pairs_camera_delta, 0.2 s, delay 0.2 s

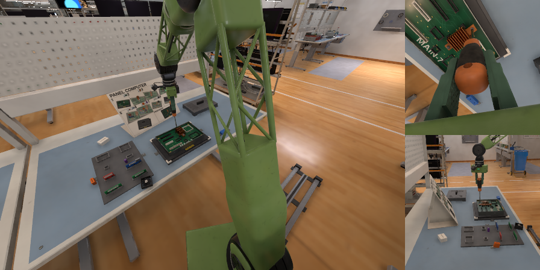R -171 -158 795, 0 75 66, -32 -63 71, 31. Base. Camera 618, 0 -75 -66

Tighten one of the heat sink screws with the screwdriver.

position x=+0 y=+2 z=+1 rotation rx=-0.4 ry=-21.7 rz=-18.9 grip=-9 | base forward=+0 left=+0 turn_left=+0.0
